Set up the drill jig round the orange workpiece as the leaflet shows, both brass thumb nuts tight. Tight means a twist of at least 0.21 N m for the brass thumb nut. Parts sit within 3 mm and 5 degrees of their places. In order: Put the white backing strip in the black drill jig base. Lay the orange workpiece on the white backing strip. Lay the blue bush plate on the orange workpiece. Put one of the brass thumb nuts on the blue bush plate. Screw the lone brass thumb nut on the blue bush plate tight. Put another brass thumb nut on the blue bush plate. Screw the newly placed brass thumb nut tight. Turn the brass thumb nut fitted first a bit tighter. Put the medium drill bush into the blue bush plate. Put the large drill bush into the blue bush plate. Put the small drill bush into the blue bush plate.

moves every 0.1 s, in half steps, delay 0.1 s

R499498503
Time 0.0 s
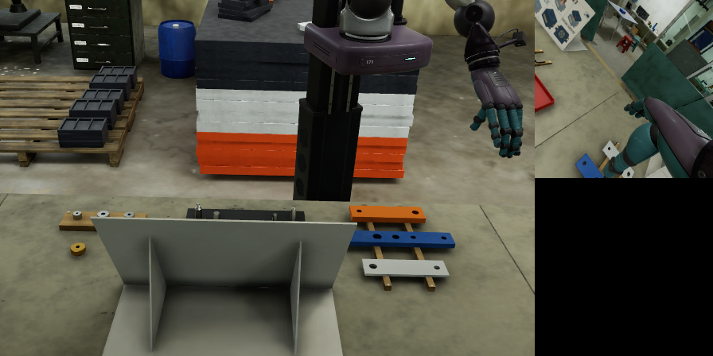C530 R620616509500600500535500406096t515488623i521606624m504606625r487607622l472604602e573502587

B498496496
B493487487
B486475475
B480463463
R489498501 B474454453
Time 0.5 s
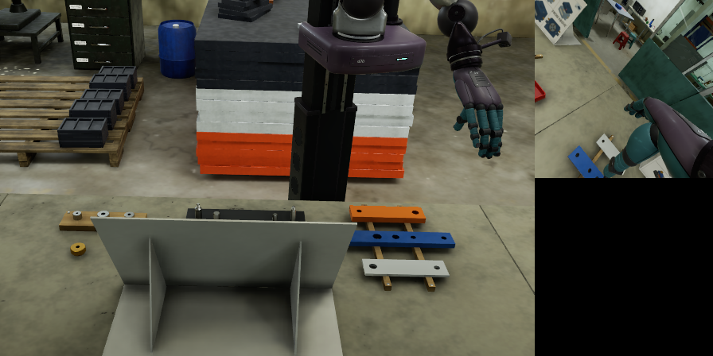C530 R601616508499600500529500404096t515488623i521606624m504606625r487607622l472604602e558502588

B470449446
B468446444
B469447445
B472451449
B476458455
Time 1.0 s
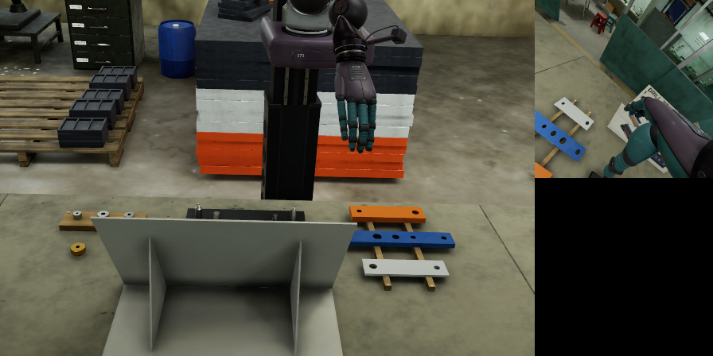C530 R541616510500600500509500400096t515488623i521606624m504606625r487607622l472604602e516502597

B482467465
B488479477
B495491490
hold
hold
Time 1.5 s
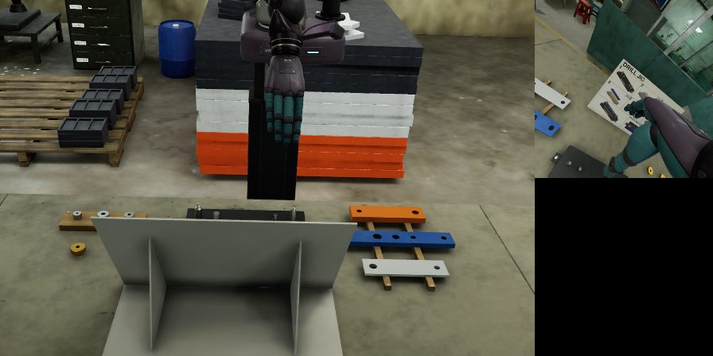C530 R521616514500600500502500400096t515488623i521606624m504606625r487607622l472604602e501502603

hold
hold
hold
hold
hold
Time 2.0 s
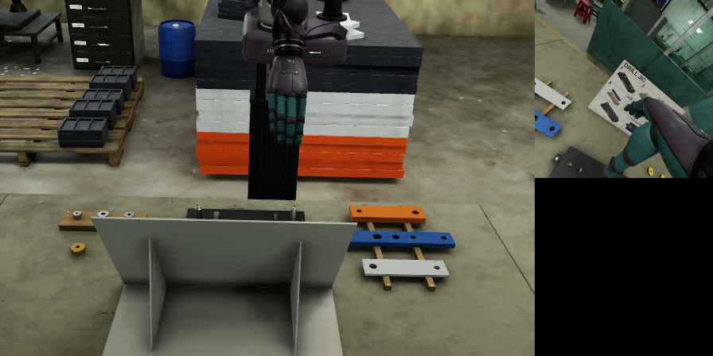C530 R521616514500600500502500400096t515488623i521606624m504606625r487607622l472604602e501502603

hold
Rr500499500
Ri501500500m501500500r500480501l501492504
Ri502500500m502500500r501448487l503463506
Rr502437457l507439486
Ri502500500r502457447l506445457
Rr502485460l505473453
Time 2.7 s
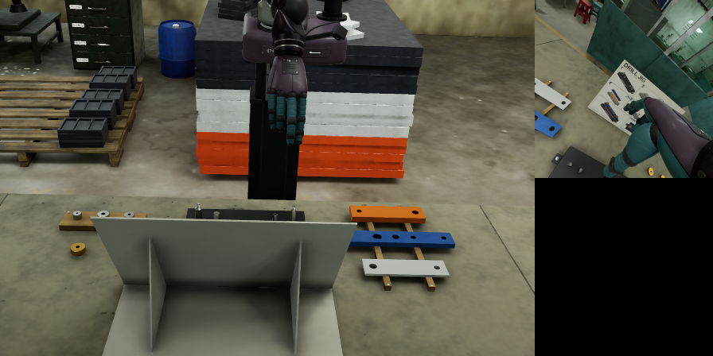C530 R521616514500600500502500400096t515488623i523605624m506606625r489545595l475552601e501502603

Rr501498486
Rr500500498l500501491
R501500501t500505501i500493501m500494500r500500497l500500497
R516512496t500512501i500485501m500488500
R536528488t500512501i500486501m500488500
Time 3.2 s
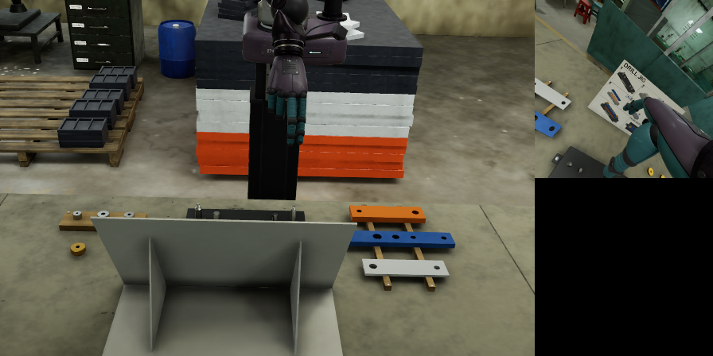C530 R521616514500600500502500400096t515491624i524601625m506603625r490540568l479539560e502502602

R566550479t500512500i500495500m500488500
R587566469t500505500i500497500m500495500
R604576464t500501500i500501500m501500500
R611582460t500508501i500495500m500497500r500500499l500500499
R615584459t500502500i500498500m500498500l501500500
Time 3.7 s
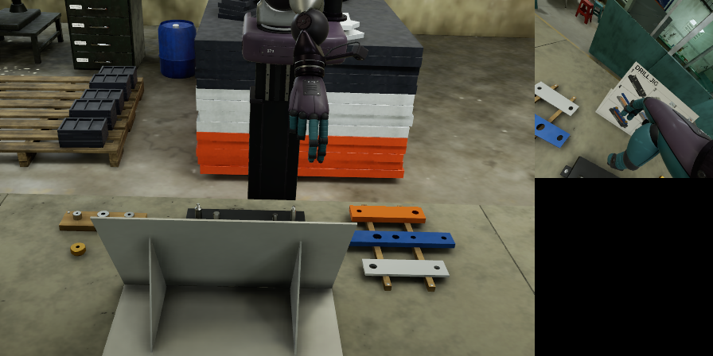C530 R536628508500600501502501400074t515503624i524591626m506592625r490540566l478539560e523510590

R615586459t500509500i500497500m500495500l500500499
R615586459t500498500i500501500m500499500l500500501e603588451
R615586459e585594452
R614586457m500501500e567598455
R613588459e558606456
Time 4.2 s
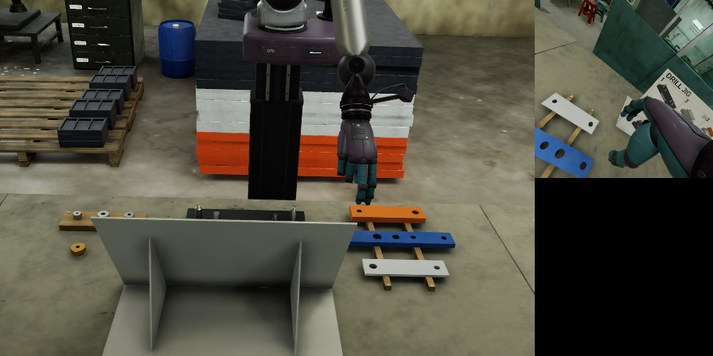C530 R561646499500600501502501400067t515506625i524589626m506588625r490540566l478539560e543528580

R606590463e550610460
R591592468e547612466
R570592475e540606473
R548590484e533598480
R527578491
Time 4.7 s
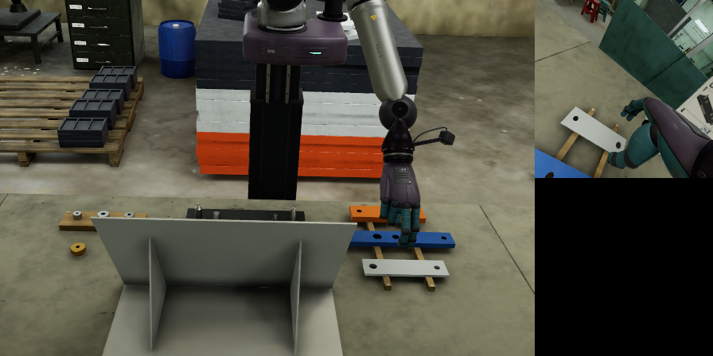C530 R580666492500600501502501400068t515505625i524589626m506588625r490540566l478539560e552550572

R511564497
R501538499
R499518501
hold
hold
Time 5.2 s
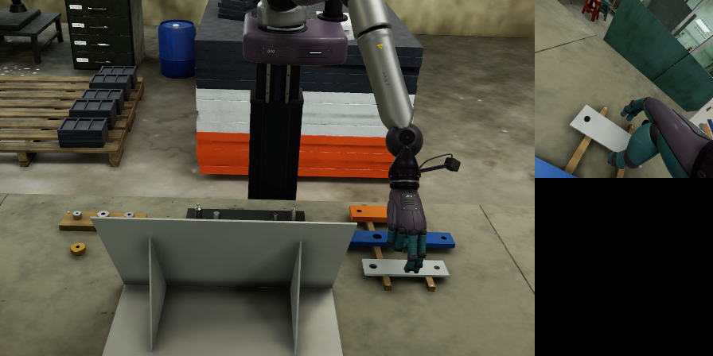C530 R583676491500600500502500400068t515505625i524589626m506588625r490540566l478539560e554558571

hold
hold
hold
R497496503
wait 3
R497516503t500502500i500497500m500497500
R497532503499502499500t500503500i500499500l501500499
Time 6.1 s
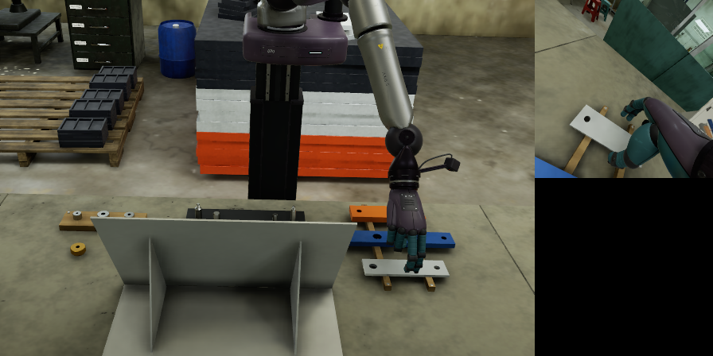C530 R583676491500600500502500400068t515505625i524589626m506588625r490540566l478539560e555558571

R498544504t500502500i500497500m500498500l501500500
R497540503t500504500m500497500l500500499
R498528504t500500499m501500500r500500501l500500501
Rt500505500i500498500m500497500r500501500l500500499
Rt500499500i500500499m500501500l501500500
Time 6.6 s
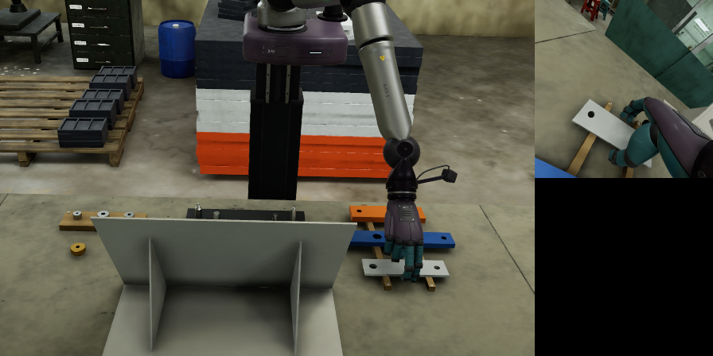C530 R583684491500600500501500400061t515509624i524586626m507585625r490540566l479539560e557564572

Rt500505500i500495500m500494500
Rt500501500i500496500m500496500
Rt500505499i500498500m500497499
Rt500503500i500496500m500496500r500499500
Rt500504500i500495500m500495500
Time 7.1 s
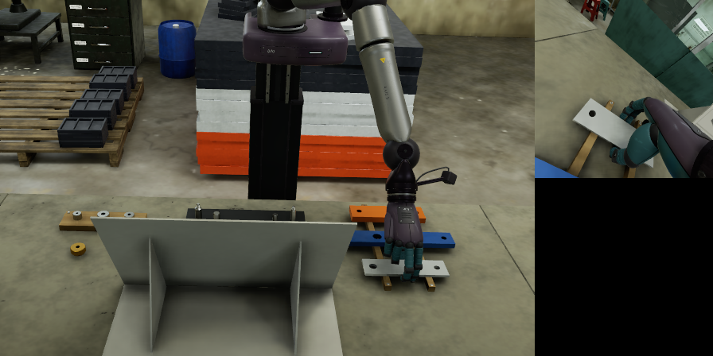C530 R583684491500600500501500400051t515514624i524581625m506580625r490541566l479539559e557564572

Rt500504500
Rt500499500i500495500m500501500
Rt500505500i500498500m500498500
Rt500512498i499495499m500494498r500501498l500500498
Rt501520497i499493499m500491498r500500497
Ri499492499m500491498l500500497
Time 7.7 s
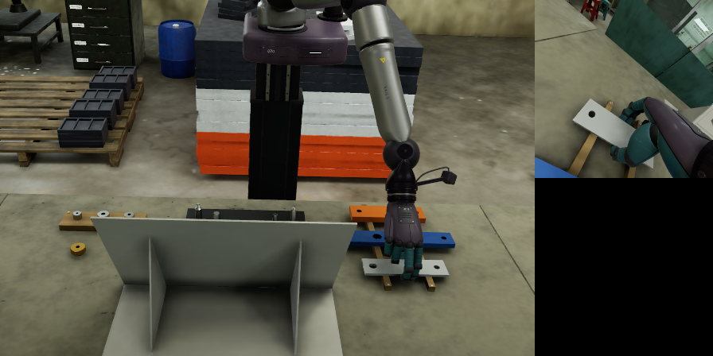C530 R583684491500600500501500400045t515516624i523577625m507577625r490540564l479539558e557564572

Rt501520497i499490499m499490498r500500497
Rr500500497l501501497
Rr500500497
Rr500500497l501501498
Rr500500497l500500498
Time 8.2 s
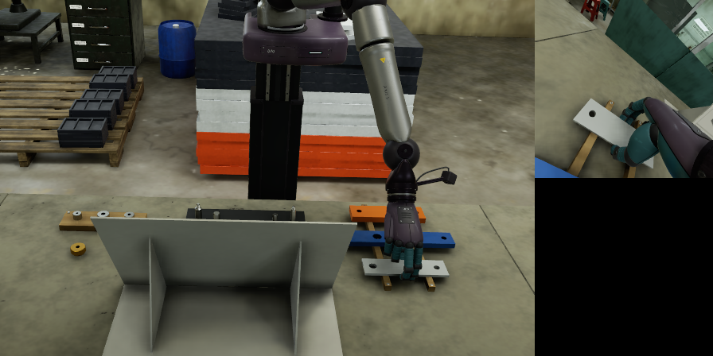C530 R583684491500600500501500400045t515517625i523576626m506576625r491540560l479540554e557564572

hold
R497486503t501519496r499501498l500500498
R497466503
R491434505
R480404511r500501499l500501499
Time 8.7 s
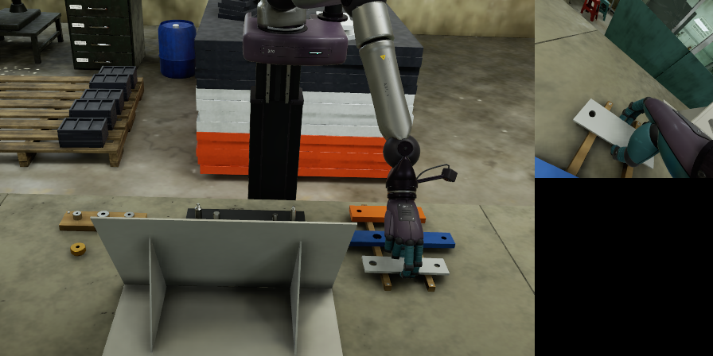C530 R583680491500600500501500400045t515517624i523576626m506576625r490541557l479540552e557560572

R453400523e476398515
R417420538e495404530
R387454553501500501500r500502499l500501500
R373478561e579474563
R367490564
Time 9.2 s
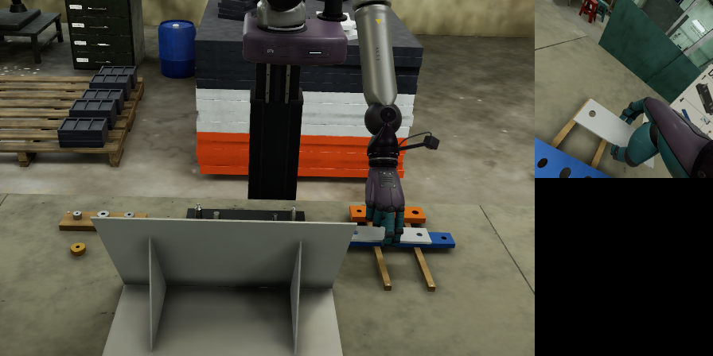C530 R567666498500600500502500400045t515517624i523576626m506576625r490543556l478542551e562544580

R363492562500500500500
R359492561
R357492559e520526506
R357496562
R359498563
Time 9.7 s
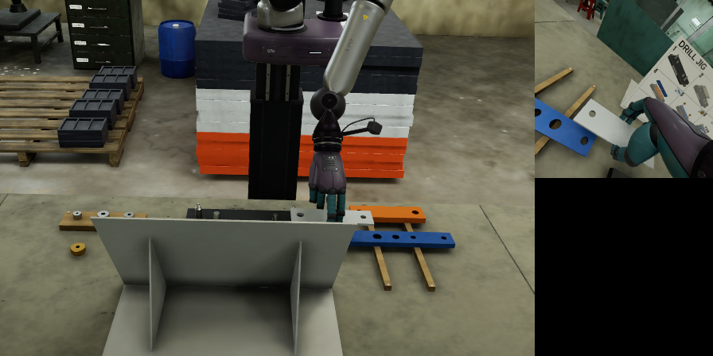C530 R538665511500600500502500400045t515517624i523576626m506576625r490543556l478542551e571549586

R360498565e478526471
R360498565
R361500563
R363500562e446530452
R379512555
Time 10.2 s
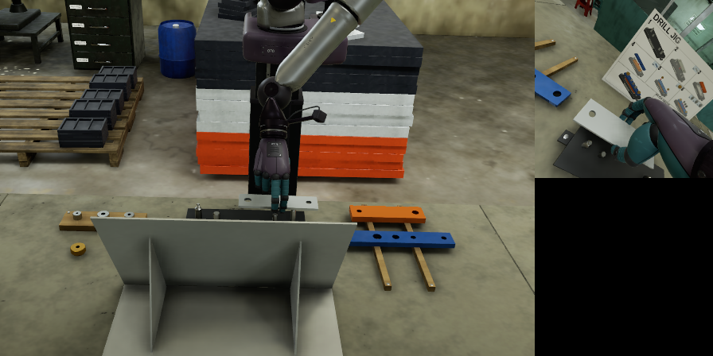C530 R510665524500600500502500400045t515517624i523576626m506576625r490543556l478542551e564554578

R409534543
R441552528
R471558514
R489546505
R496528504
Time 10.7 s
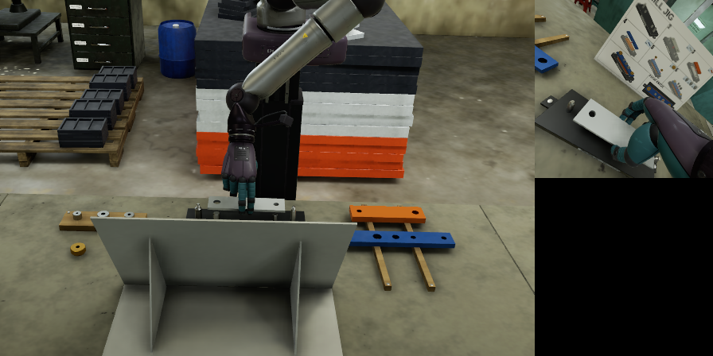C530 R497674529500600500502500400045t515517624i523576626m506576625r490543556l478542551e557564571

hold
hold
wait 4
R501498501
hold
hold
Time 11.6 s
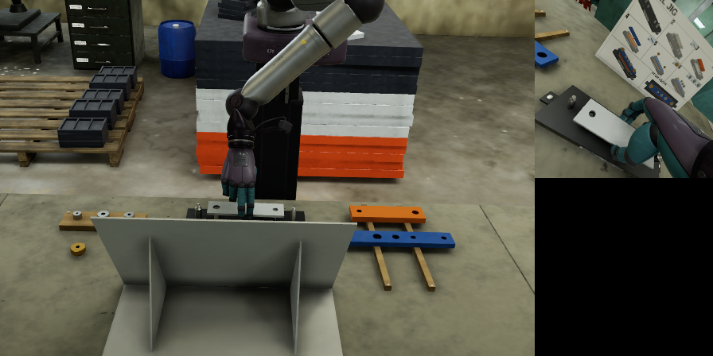C530 R497675529500600500502500400045t515517624i523576626m506576625r490543556l478542551e556565571

R499500501499500499500
hold
hold
R497500500500498500500
R497502497
hold
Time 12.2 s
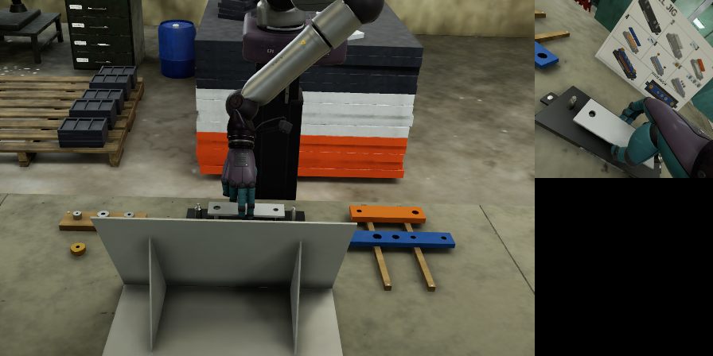C530 R497676529500600500502500400045t515517624i523576626m506576625r490543556l478542551e556565571

R497502500
R499500501499500499500
hold
hold
Rt500519496i500490498
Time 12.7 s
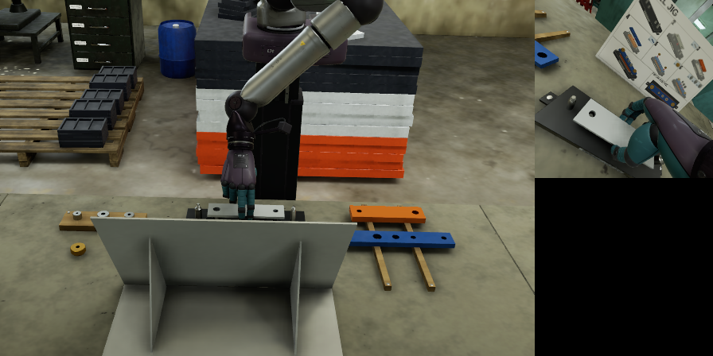C530 R497676529501600499503499400045t515517624i523576626m506576625r490543556l478542551e556566571

R497500503
R497502503
R497504503e503508500
R497506503e503512500
R497506500
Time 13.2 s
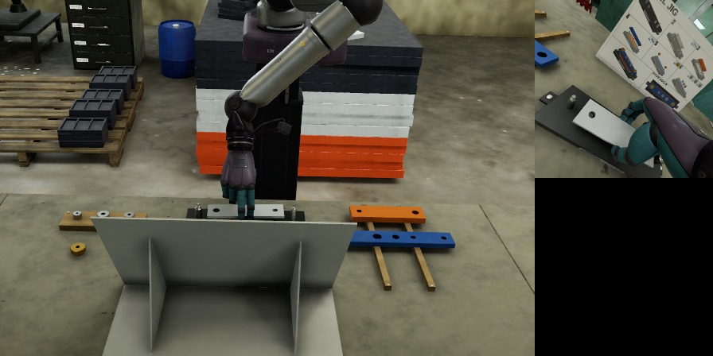C530 R497677529501600499503499400045t514516624i524576625m506576625r490543556l478542551e556567571

R497504500
R499504499
R500504500
R501504501
R501506504
R500506506t503520497m500491498
R497508506
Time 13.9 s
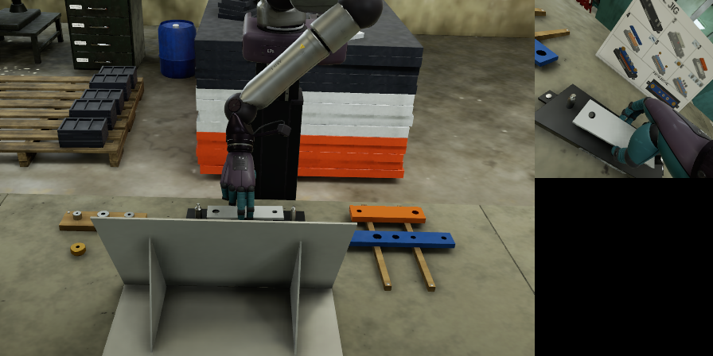C530 R497678529501600499502499400045t514516624i524575625m506576625r490543556l478542551e556568571

hold
R498508504
R500508503
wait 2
R500500503
R500492503
R498486504
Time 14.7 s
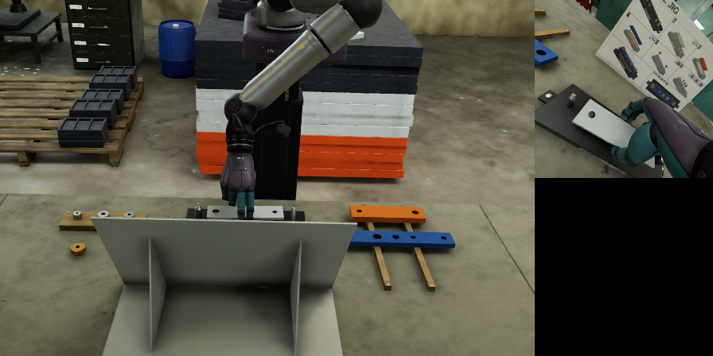C530 R497678529501600499503499400045t514516624i524575625m506576625r490543556l478542551e556567571

R498486504
hold
R500492503
R499496501
hold
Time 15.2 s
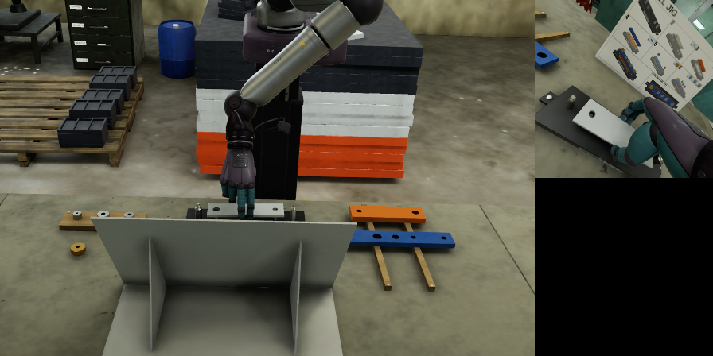C530 R497676529501600499503499400045t515516624i524576625m506576625r490543556l478542551e556566571

hold
R499504501500502500500
R499508501
R500510500499502501500
R499508501499502501500
R497506500
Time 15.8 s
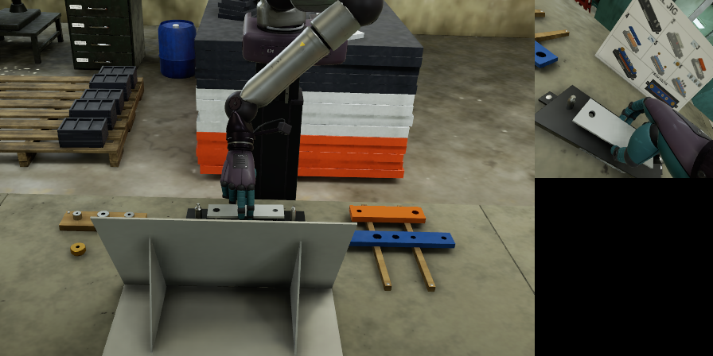C530 R497677529501600499502499400045t515516624i524576625m506576625r490543556l478542551e556567571

R497504500t503520497i498491499
R499504499
R503502500
R503504503
R501504504e504506502
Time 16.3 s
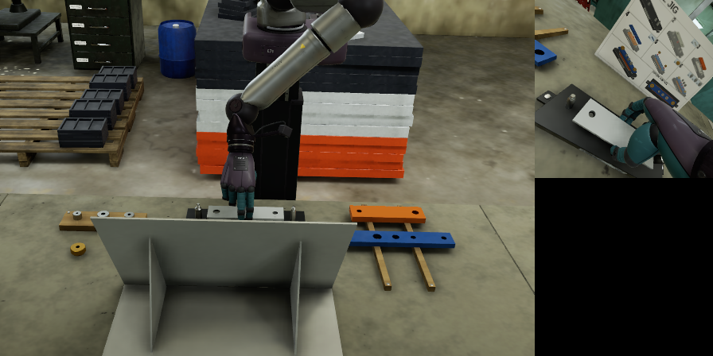C530 R497678528500600499501499400045t516516625i523576625m506576625r490543556l478542551e556567571

R498502507e504510502
R496502504
R497502503
R497502500
hold
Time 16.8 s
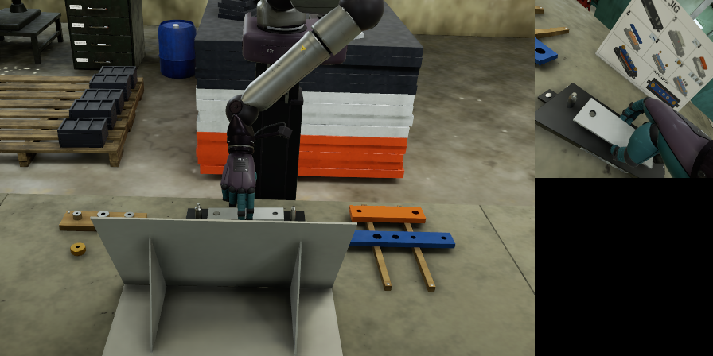C530 R497679529500600499501499400045t516516625i523576626m506576626r490543556l478542551e556569571

hold
hold
R499504501t501520496
R499510501
R499512501
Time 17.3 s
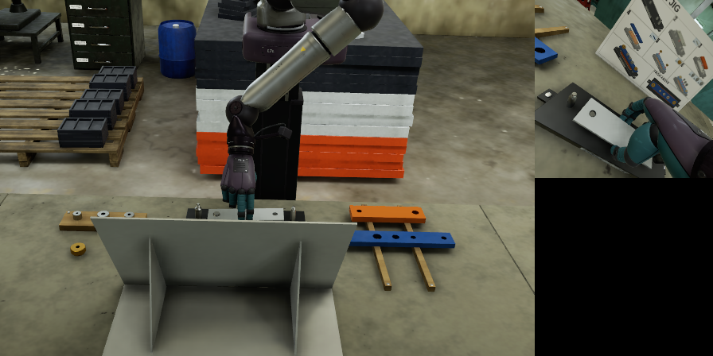C530 R497680529500600499501499400045t515516625i523576626m506576626r490543556l478542551e556570571

hold
hold
hold
R499500501500500500500t501510499i500495499m500495499
R499498501t500500501i500500501m500499500
R499496501t500498500i500502500m500502500
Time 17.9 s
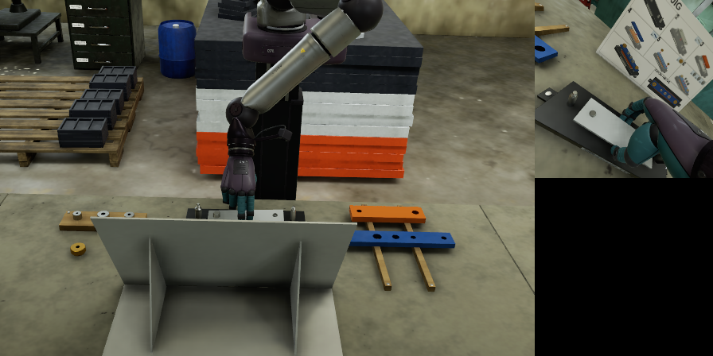C530 R497680529500600499501499400046t515515625i523576626m506576626r490543556l478542551e556570571

Rt500496500i500504500m500505500
Rt500493499i500508499m500509499r500499502l500499501
Rm500507500r500497503l500500503
Rt500497500m500504500r500498506l500499503
Rr500499504l501498506
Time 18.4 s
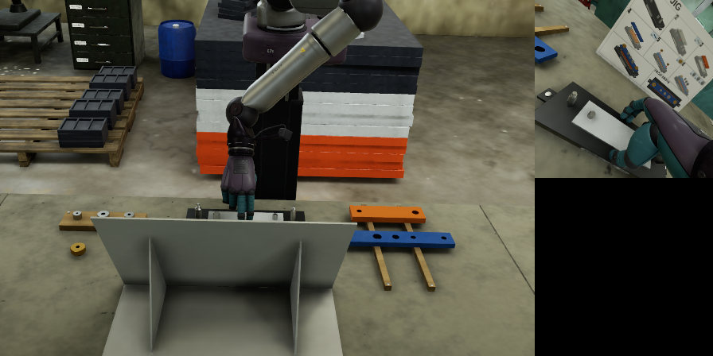C530 R497680529500600499501499400062t515508624i523584625m506585626r490540559l478541554e556569571

Rt500501500
Rt500501500m500499500r500500502l500500503
R499488501r500500502l500500502
R497466503
R506436503i501499500r500500502e517446515
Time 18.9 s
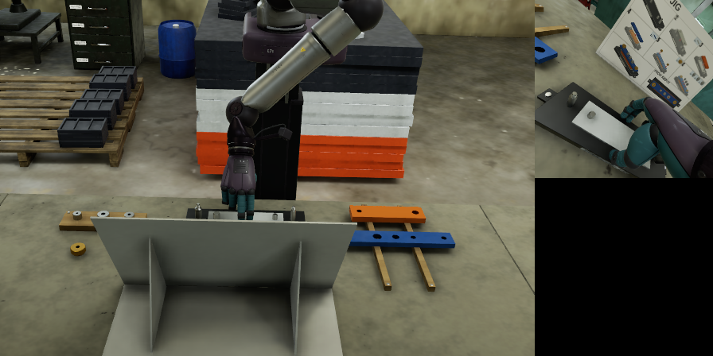C530 R497678529500600499501499400061t515509624i523585625m506584626r490541563l478539559e556568571

R520408506r500500502e526420527
R554410510t500496500i500504500m500505500r500500502e546414545
R592434515e565424562
R624466520i500504500e580444575
R642486522e587458585
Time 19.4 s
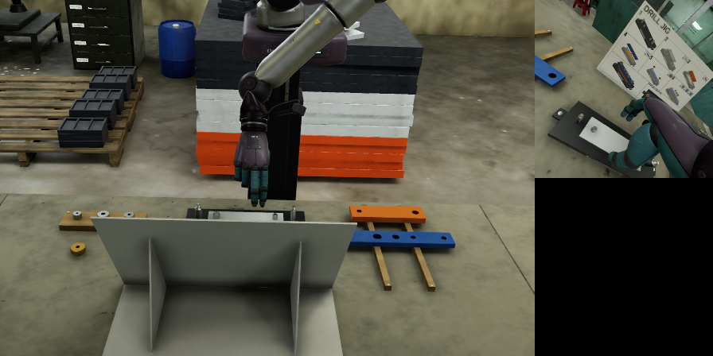C530 R510664530500600499501499400068t515506624i523588625m506589626r490541566l478539559e566553580

R647496523e586466590
R647498523e577470592
R647500523e569472592
R647500523e560472592
R648500524e553474590
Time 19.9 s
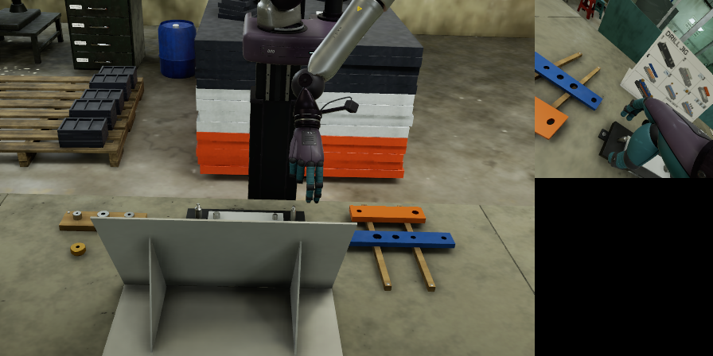C530 R541663535500600499501499400069t515505624i524589625m506589626r490541566l478539559e582546599

R648498524503498500500e545476587
R648498524e536480581
R647500523e531484576
R634512521e528502561
R614534518e531528547
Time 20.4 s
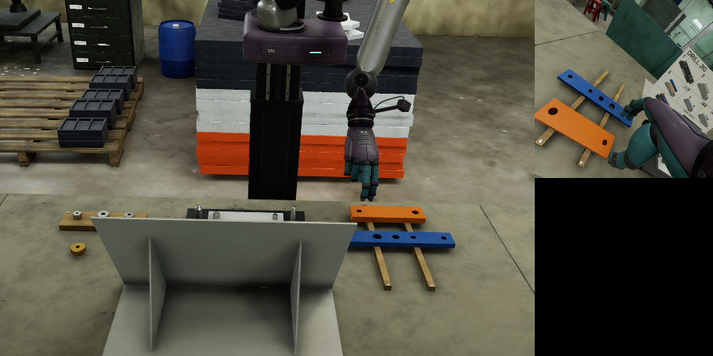C530 R571664539500600500502500400069t515505624i524589625m506589626r490541566l478539559e590543616

R580552515e530550529
R545558509e528556518
R518546505e518550505
Re511530503
R499510501
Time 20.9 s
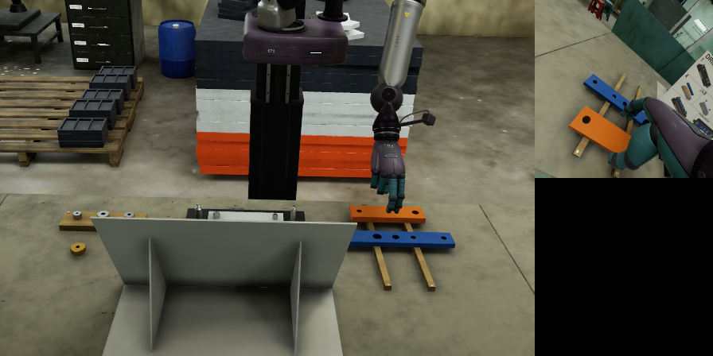C530 R582674541500600500502500400069t515505624i524589625m506589626r490541566l478539559e595552619

hold
hold
hold
R499516501t500501500i500499500
R496536501t500507500i500496500m500497499
R497548503t500502500i500497500m500497500
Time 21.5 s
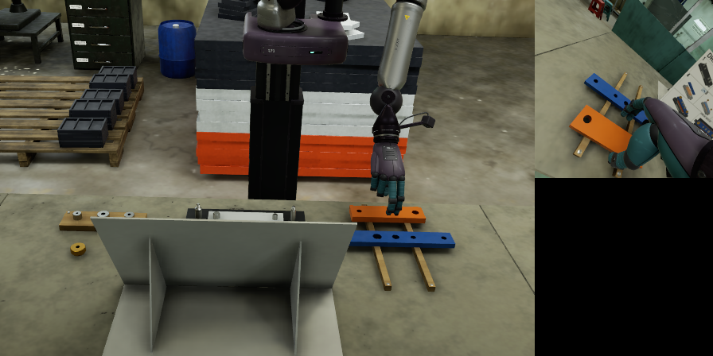C530 R582675541500600500502500400068t515506624i524588625m506589626r490541566l478539559e596555619

R497548503t501508500i500496500m500496499
R499532501497500500500t500499500i500500501m500499500
Ri500501500
Ri500501500
Rt500506500i500495500m500494501
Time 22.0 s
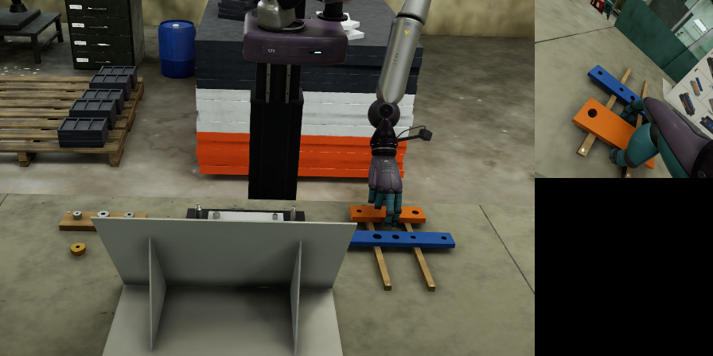C530 R582683541500600499502499400061t515509624i524586626m506586625r490541566l478539559e598563620

Rt500511500i500488500m500488500
Rt500511500i500488500
Rt500504499i500498499m500499499
Rt501511498i499499499m500498498r500500498l501500498
Rt502519496i499495499m500494498r500500497
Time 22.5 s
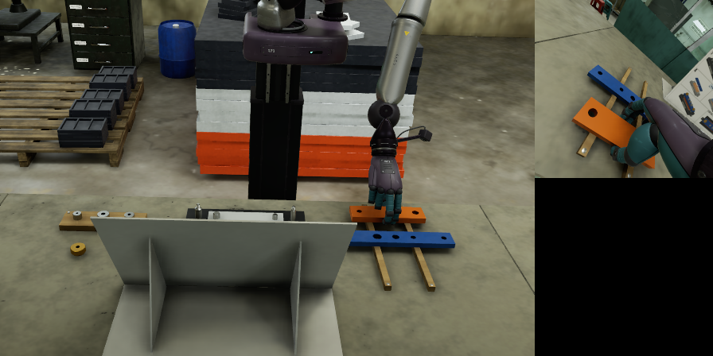C530 R582683541500600499502499400048t515515624i524578625m506578625r490541566l478539559e598563620

Rt501519497i499492499m500492498l501500497
Rt501520497i499488499m500488498r500500497
Rt501519496i499487498r500500497l500500498
Rm500487497l500500498
Rt501521495m499488497r500500497l500500498
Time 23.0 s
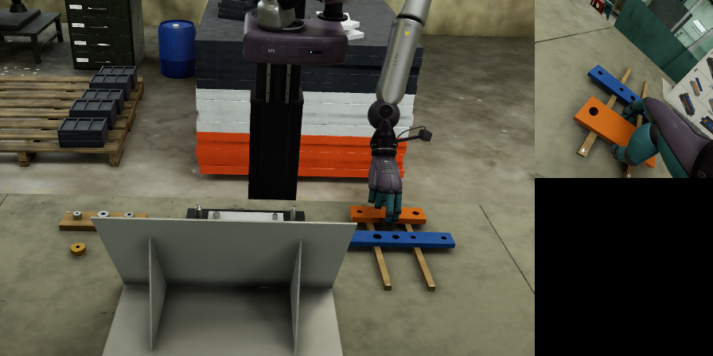C530 R582683541500600499502499400045t515518624i524577625m507577625r490540561l479539555e598563620

hold
Ri499489499m499489498r500501497l500501498
R499486501
R499464501
R492434500500508500500t501521496m500489497r499501499l500501498
R480404500500520500500
